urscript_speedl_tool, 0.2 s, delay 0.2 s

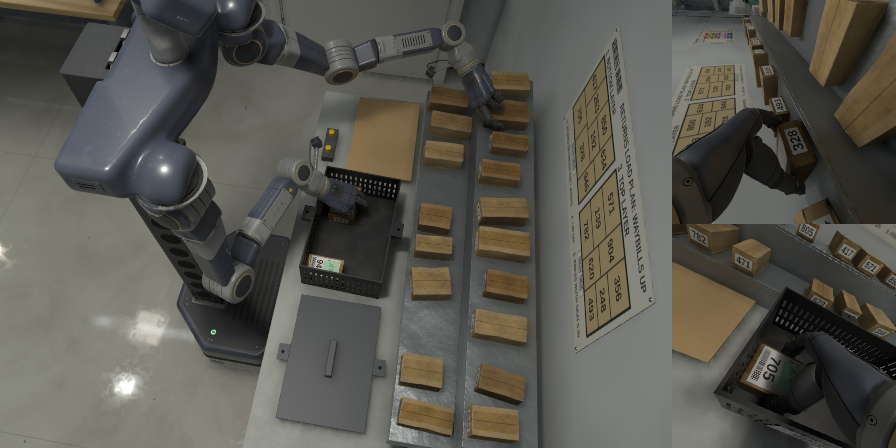R 29 1260 754, 6 97 23, 97 -1 -23, 69, tips 15 6 124, 24 90 125, 6 90 125, -10 43 56, -22 42 51. L 441 1114 954, 78 63 -8, 10 0 99, 90, tips 15 6 124, 23 -99 125, 7 -99 126, -10 -40 66, -22 -39 59. Base. Camera 1312, 0 88 47, 100 0 0

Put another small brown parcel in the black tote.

speedl(in_tool([0.000, 0.000, 0.000, 0.00, 0.00, 0.00]), a=5) # right
rq_move(110) # right
set_thumb([-0.002, -0.061, 0.004]) # right
set_index([0.000, 0.031, 0.000]) # right
set_middle([0.001, 0.020, 0.001]) # right
set_ring([0.000, 0.000, 0.000]) # right
set_little([0.000, 0.000, 0.000]) # right
speedl(in_tool([0.000, 0.000, 0.000, 0.00, 0.00, 0.00]), a=5) # left
rq_move(63) # left
set_thumb([0.000, -0.052, 0.000]) # left
set_index([0.000, 0.060, 0.000]) # left
set_middle([0.000, 0.048, 0.000]) # left
set_ring([0.000, 0.000, 0.000]) # left
set_little([0.000, 0.000, 0.000]) # left
set_base([0.000, 0.000, 0.00])
